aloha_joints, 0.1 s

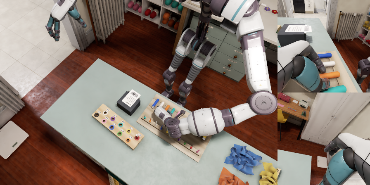R joints 95 46 -49 97 57 -104 47, 750 -291 586, 0 0 -100, 98 -20 -1, 119, tips 21 -13 152, 30 130 154, 6 130 155. L joints 70 50 -90 88 123 -63 -48, 510 181 31, -57 -9 -82, -21 98 4, 8, tips 22 -38 153, 24 -78 155, 9 -54 93. Torso joints 550. Base. Camera 1027 415 1242, -35 -33 -87, -70 72 1
[1.229, 0.881, -1.563, 1.532, 2.145, -1.105, -0.830, 0.07, 0.022, -0.038, 0.153, 0.024, -0.078, 0.155, 0.009, -0.054, 0.093, 1.659, 0.800, -0.863, 1.689, 0.997, -1.812, 0.812, 1.00, 0.021, -0.013, 0.152, 0.030, 0.130, 0.154, 0.006, 0.130, 0.155, 0.550, 0.000, 0.000, 0.000]

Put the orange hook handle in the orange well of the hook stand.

[1.224, 0.877, -1.562, 1.527, 2.142, -1.102, -0.835, 0.00, 0.022, -0.044, 0.153, 0.024, -0.074, 0.155, 0.009, -0.054, 0.092, 1.658, 0.800, -0.864, 1.689, 0.997, -1.812, 0.812, 1.00, 0.021, -0.013, 0.152, 0.030, 0.130, 0.154, 0.006, 0.130, 0.155, 0.550, 0.000, 0.000, 0.000]
